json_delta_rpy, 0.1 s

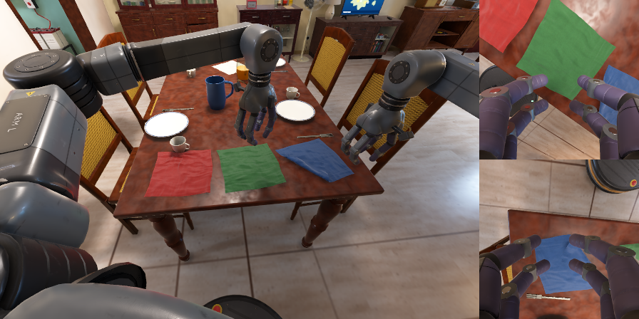R 681 -173 937, -1 0 -100, -57 82 0, 41, tips 22 -36 176, 22 25 176, -22 25 176, -22 -25 176. L 615 165 969, 0 0 -100, 92 -40 0, 43, tips 22 36 176, 22 -26 176, -22 -26 176, -22 26 176. Camera 125 29 1375, 64 25 -72, 36 -93 0

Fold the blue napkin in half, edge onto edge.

{"right": {"position": {"x": 4.7, "y": 4.6, "z": -3.9}, "rotation": {"roll": 0.1, "pitch": -0.2, "yaw": 2.1}, "grip": 0.18, "thumb": {"thumb_x": 0.0, "thumb_y": 3.5, "thumb_z": 0.0}, "index": {"index_x": 0.0, "index_y": -2.8, "index_z": 0.1}, "middle": {"middle_x": 0.0, "middle_y": -2.8, "middle_z": 0.0}, "ring": {"ring_x": 0.0, "ring_y": 2.9, "ring_z": 0.1}}, "left": {"position": {"x": 2.0, "y": -2.3, "z": -3.8}, "rotation": {"roll": 0.0, "pitch": 0.0, "yaw": 3.7}, "grip": 0.19, "thumb": {"thumb_x": 0.0, "thumb_y": -3.5, "thumb_z": 0.0}, "index": {"index_x": 0.0, "index_y": 1.0, "index_z": 0.0}, "middle": {"middle_x": 0.0, "middle_y": 1.0, "middle_z": 0.0}, "ring": {"ring_x": 0.0, "ring_y": -1.0, "ring_z": 0.0}}}
